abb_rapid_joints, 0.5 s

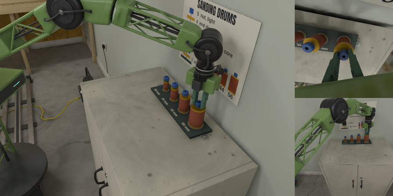R joints 4 58 49 0 73 118, 1119 -75 102, 0 0 -100, 84 -54 0, 25. Torso joints 618. Base. Camera 1049 -810 656, -13 80 -59, 98 17 1
MoveAbsJ [4.1,57.5,48.9,0.1,73.4,118.3], vmax, fine, tool0;
g_MoveTo 24.8;
Set_torso [618.0];
Set_base [0.0,0.0,0.0];

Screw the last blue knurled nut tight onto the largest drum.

MoveAbsJ [4.0,57.7,48.6,0.0,73.8,102.8], vmax, fine, tool0;
g_MoveTo 39.8;
